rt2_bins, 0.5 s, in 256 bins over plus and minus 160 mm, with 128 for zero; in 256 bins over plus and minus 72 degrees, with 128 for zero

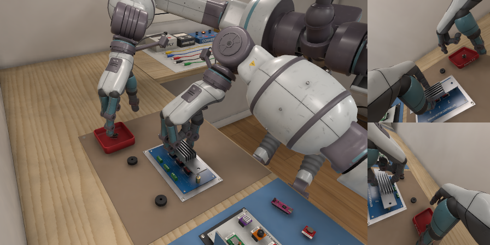R 678 -269 935, 0 0 -100, 93 37 0, 74, tips 22 -9 153, 22 117 155, 8 55 93. L 638 -85 922, 1 -1 -100, -98 22 -1, 15, tips 22 -33 153, 23 -81 155, 9 -56 79. Camera 985 247 1322, -60 -56 -57, -69 72 2

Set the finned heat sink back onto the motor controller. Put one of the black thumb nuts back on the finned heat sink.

0 128 128 128 128 128 128 159 128 142 128 128 114 128 128 128 128 128 129 118 127 127 128 255 128 128 128 128 128 128 128 128 128
